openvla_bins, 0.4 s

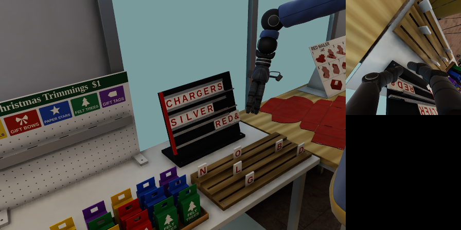R 338 -29 1140, -18 98 13, -32 7 -94, 30, tips 0 -12 177, 15 19 178, -15 62 178. Camera 627, -9 -90 -43

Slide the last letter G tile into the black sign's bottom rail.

110 164 63 141 119 121 50 128 128 128 128 128 128 128 128 128
